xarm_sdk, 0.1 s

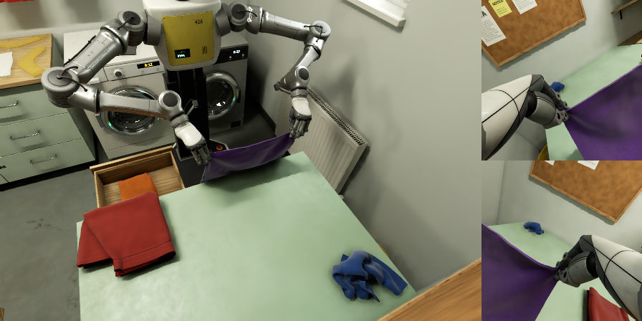R 648 -114 1020, 24 21 -95, 95 14 28, 0, tips 18 46 134, 26 55 136, 8 55 137, -11 52 131. L 650 260 1021, 24 -22 -95, -95 14 -28, 0, tips 17 -44 134, 26 -54 136, 8 -54 137, -11 -51 131. Base. Camera 1276 -277 1748, -59 29 -75, 39 92 5
right.set_servo_cartesian([648.1, -113.8, 1020.4, 163.8, -9.7, 101.0])
right.set_gripper_position(0)
right.move_thumb(17.7, 45.8, 134.5)
right.move_index(26.3, 54.6, 135.9)
right.move_middle(8.0, 54.9, 137.2)
right.move_ring(-11.4, 51.5, 131.3)
left.set_servo_cartesian([650.5, 260.3, 1020.6, -163.7, -9.9, -101.2])
left.set_gripper_position(0)
left.move_thumb(17.5, -44.1, 134.1)
left.move_index(26.1, -53.9, 135.7)
left.move_middle(7.6, -54.3, 136.9)
left.move_ring(-11.1, -51.2, 131.0)
base.move(0.0, 0.0, 0.0)

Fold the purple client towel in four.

right.set_servo_cartesian([680.9, -113.9, 1018.5, 162.4, -9.7, 101.2])
right.set_gripper_position(2)
right.move_thumb(23.7, 87.9, 109.5)
right.move_index(17.8, 28.0, 122.0)
right.move_middle(4.7, 38.2, 127.7)
left.set_servo_cartesian([682.5, 260.8, 1018.5, -162.5, -9.4, -100.9])
left.move_thumb(23.4, -85.3, 110.3)
left.move_index(17.6, -28.1, 122.4)
left.move_middle(4.8, -37.9, 127.8)
